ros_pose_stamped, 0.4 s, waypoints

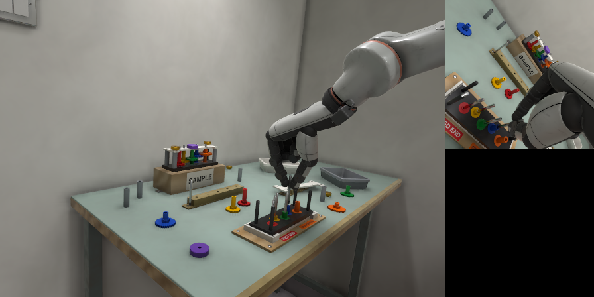R 479 263 902, 26 -17 -95, 73 69 7, 0, tips 22 55 176, 23 76 178, 9 64 89, -15 61 80, -31 59 72. Base. Camera -83 515 1065, 97 -16 -17, -15 -99 7
pose: {position: {x: 0.4793, y: 0.2629, z: 0.9023}, orientation: {x: 0.396, y: 0.905, z: -0.029, w: 0.154}}
gripper: {position: 0.0000}
thumb: {thumb_x: 0.0219, thumb_y: 0.0546, thumb_z: 0.1757}
index: {index_x: 0.0232, index_y: 0.0760, index_z: 0.1779}
middle: {middle_x: 0.0088, middle_y: 0.0637, middle_z: 0.0895}
ring: {ring_x: -0.0148, ring_y: 0.0613, ring_z: 0.0796}
little: {little_x: -0.0312, little_y: 0.0593, little_z: 0.0723}
base: {forward: 0.0000, left: 0.0000, turn_left: 0.000}

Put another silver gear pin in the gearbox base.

pose: {position: {x: 0.4808, y: 0.2630, z: 0.8992}, orientation: {x: 0.396, y: 0.905, z: -0.027, w: 0.154}}
thumb: {thumb_x: 0.0242, thumb_y: 0.0658, thumb_z: 0.1719}
index: {index_x: 0.0254, index_y: 0.0662, index_z: 0.1746}
middle: {middle_x: 0.0087, middle_y: 0.0636, middle_z: 0.0897}
ring: {ring_x: -0.0147, ring_y: 0.0611, ring_z: 0.0796}
little: {little_x: -0.0303, little_y: 0.0587, little_z: 0.0728}
base: {forward: 0.0001, left: 0.0000, turn_left: 0.000}
